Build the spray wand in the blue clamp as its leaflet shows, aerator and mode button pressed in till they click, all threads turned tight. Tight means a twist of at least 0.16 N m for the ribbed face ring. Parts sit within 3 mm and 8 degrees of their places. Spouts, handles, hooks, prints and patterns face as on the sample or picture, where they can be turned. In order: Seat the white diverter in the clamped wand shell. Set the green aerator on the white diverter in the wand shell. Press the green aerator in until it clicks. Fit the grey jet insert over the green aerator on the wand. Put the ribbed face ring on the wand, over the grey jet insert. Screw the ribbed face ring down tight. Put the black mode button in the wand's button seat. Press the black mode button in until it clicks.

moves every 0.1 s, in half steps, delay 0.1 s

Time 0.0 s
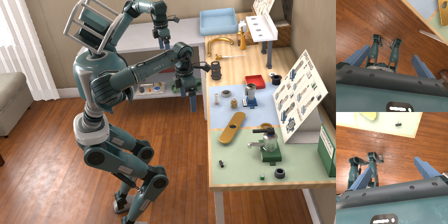C533 R495676527500600500529500404110e427632496 L473664630500600499529499404110e437624694

hold
B501499498
B504495492
B509490484
B514484476
B518479468
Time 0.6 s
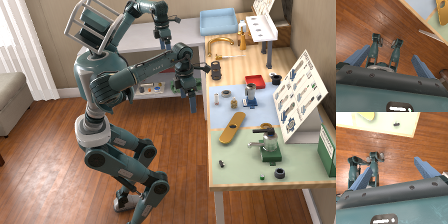C533 R495676523500600500527500404110e427632494 L476664627500600499527499404110e441624692

B521474462
B524471456
B527467451
B529464446
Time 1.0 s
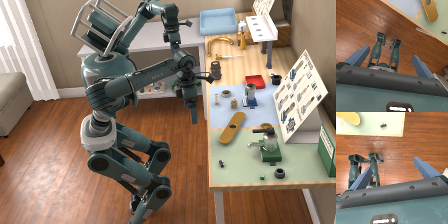C533 R496676504500600500516500401110e425632483 L488664610500600499516499401110e460624678

B530462443
B531461441
B531460440
B531461440
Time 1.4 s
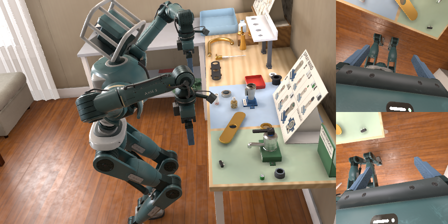C533 R493676476500600500500500400110e419632466 L503664581500600499499499400110e486624653

B531462442
B530463445
B528465448
B525469452
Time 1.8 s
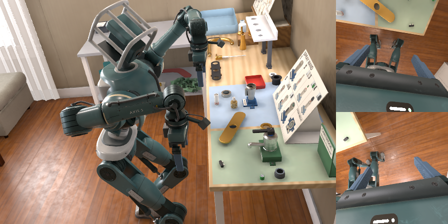C533 R485676447500600500483500402110e411632450 L513664549499600500482499402110e509624623

B522473458
B519477465
B516482472
B511487479
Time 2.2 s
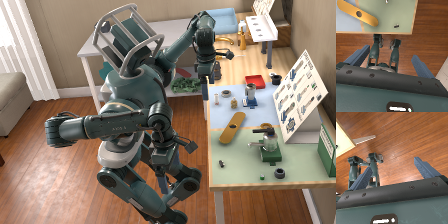C533 R476676427500600500470500405110e402632440 L516664525499600500470500405110e522624598

B507492487
hold
hold
hold
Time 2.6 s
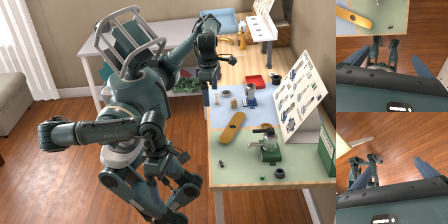C533 R472677420500600500466500406110e399632437 L516664516499600500466500406110e526624590

hold
hold
hold
hold
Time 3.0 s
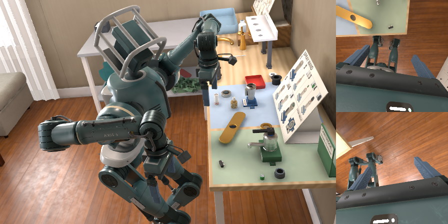C533 R472676421500600500466500406110e400632437 L516664517499600500466499406110e525624590

L504516519500498500460
L510532541500494500460
L516548564500492500460
L518558578500490500460
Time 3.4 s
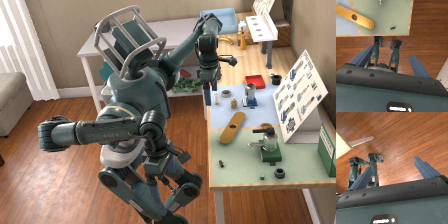C533 R472676421500600500466500406110e400632437 L518669522500600500469499405091e527625594

L520564584500490500460e519526588
L521564587500490500468e513528590
L521560589500488500500e507534591
L521560591502488502500e503540591
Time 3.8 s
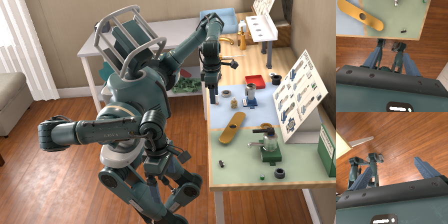C533 R472676421500600500466500406110e400632437 L522680538500600499475499403060e531631612

L523558591502488500500e497542592
L523554593502490500500e491546594
L523552595500490500500e480550595
L523550595500488500500
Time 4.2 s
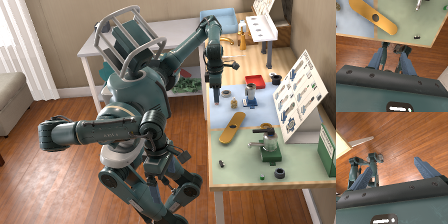C533 R472676421500600500466500406110e400632437 L527694559499600499484499401046e531640632

L522548597502488500500
L520544597502488500500
L518542598502488500500
L516542600502488500500
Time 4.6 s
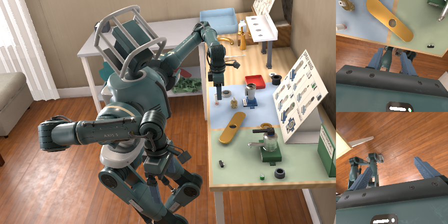C533 R472676421500600500466500406110e400632437 L531704580499600499493499400046e523653652

L516540602502488498500
L514538602500488498500
L510538603500488500500
L508536603502488500500
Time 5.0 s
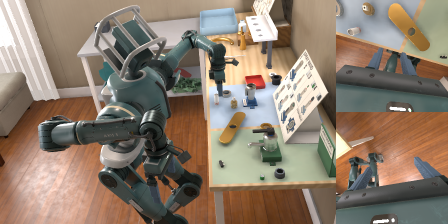C533 R472676421500600500466500406110e400632437 L534713601500600499501499400046e508668669

L505536605502488500500
L504534603502488500500e411564525
L500534597502490500500
L501532585502490498500
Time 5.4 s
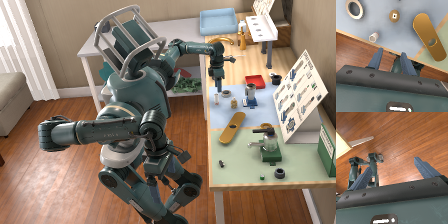C533 R472676421500600500466500406110e400632437 L535721623499600499510499401046e488681677

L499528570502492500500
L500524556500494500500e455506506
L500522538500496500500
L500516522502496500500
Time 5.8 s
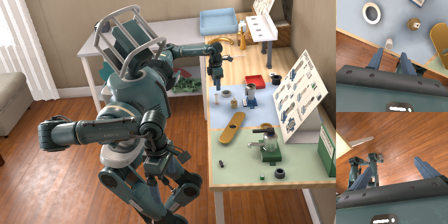C533 R472677421500600500466500406110e400632437 L535727637499600499515499401046e475688678

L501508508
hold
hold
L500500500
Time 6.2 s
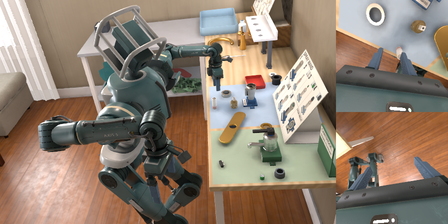C533 R472676421500600500466500406110e400632437 L535728639499600500517500401046e473687679

hold
L498500496
L490500475497500506500
L481500452497500514500
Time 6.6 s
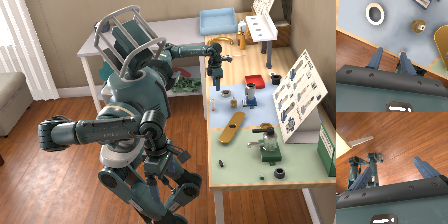C533 R472676421500600500466500406110e400632437 L535729639499600500517500401046e473687679

L478502439496500520500
L478504441498500520500
L482508458499500514500
L487510475497500510500
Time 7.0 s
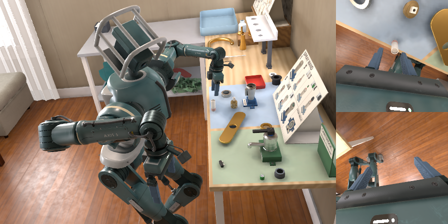C533 R472676421500600500466500406110e400632437 L530729627486599498516501401046e481683678

L493506489
hold
L500500500
hold
L500502500
L498516500
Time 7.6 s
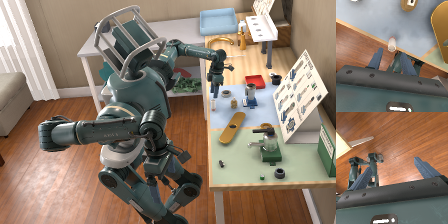C533 R472676421500600500466500406110e400632437 L529730625483599497517500401046e484682678

L494530499
L492534499e494508499
L494532499
L496528500500500500500
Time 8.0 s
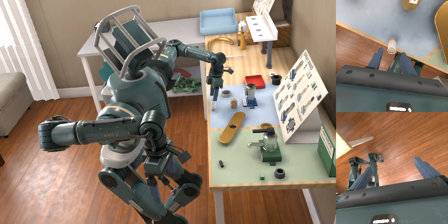C533 R472676421500600500466500406110e400632437 L528735624483599497517500401046e483682678

L496522500
L498512500
L498504500
hold
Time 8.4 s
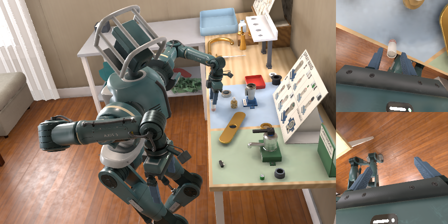C533 R472676421500600500466500406110e400632437 L527740624483599497517500401046e483682678

hold
L500500500500500500466
hold
hold
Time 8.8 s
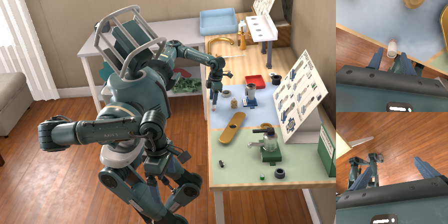C533 R472676421500600500466500406110e400632437 L527740624483599497517500401041e482682678

hold
hold
hold
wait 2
L504476500
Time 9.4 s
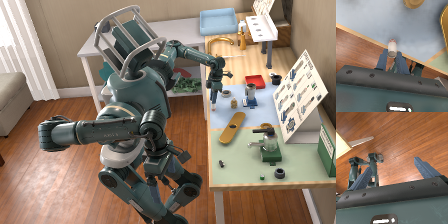C533 R472676421500600500466500406110e400632437 L527740624483599497517500401023e482682678

L512450501
L534430501500498500500
L558424502500496500500
L580432500500496502500
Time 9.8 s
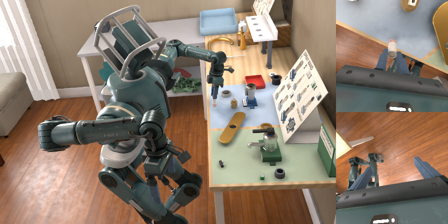C533 R472676421500600500466500406110e400632437 L530731625483599497517500401023e485681678

L595446500500496500500
L601458494502496500500
L601462492502496500500
L600460500500496498500
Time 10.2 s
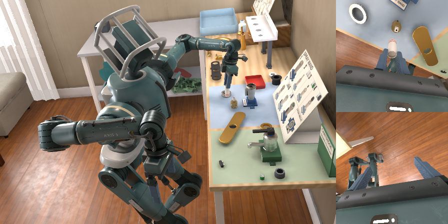C533 R472676421500600500466500406110e400632437 L549718624483598496520500402023e500673673

L597454514500496498500e556460461
L586454525500496498500
L575458532500496498500
L563474533
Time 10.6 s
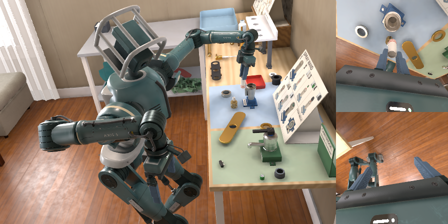C533 R472676421500600500466500406110e400632437 L569709626483598495523500403023e514665665

L551488529502498500500
L532504519
L515516512502498498500
L506514505
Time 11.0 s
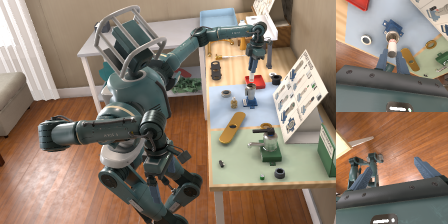C533 R472676421500600500466500406110e400632437 L580706632482598496525500403023e520662659

L502506502
hold
hold
L492512497498500500500
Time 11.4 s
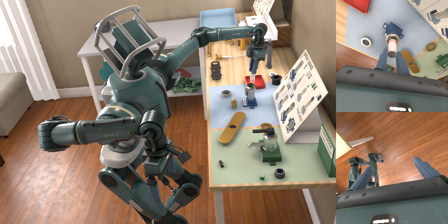C533 R472676421500600500466500406110e400632437 L581707633484599496525500403023e519663659

L486524495496500498500
L488520497
hold
hold
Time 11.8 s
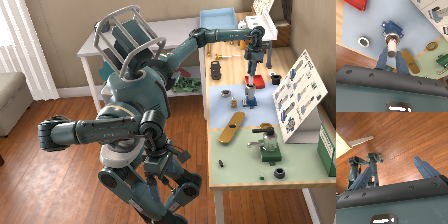C533 R472676421500600500466500406110e400632437 L579711632485599494525498403023e517664661

hold
L500504498
L502512498
L502522500
L500528500
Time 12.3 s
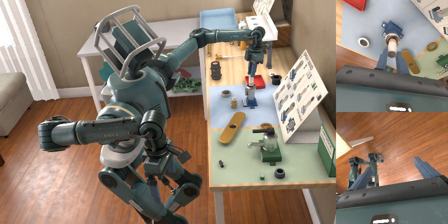C533 R472676421500600500466500406110e400632437 L579712632485599494525498403023e518665661

L498530500
L500526500
L500518500
hold
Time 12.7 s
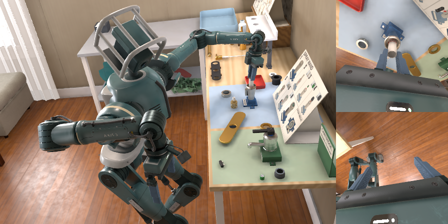C533 R472676421500600500466500406110e400632437 L579717632485599495525499403023e517666662

hold
hold
L500520500
L500534500
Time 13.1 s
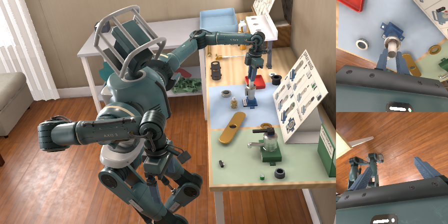C533 R472676421500600500466500406110e400632437 L579718632485599495525499403023e518666662

L500540500
L500536500500500500510
L500524500500500500508
L500514500
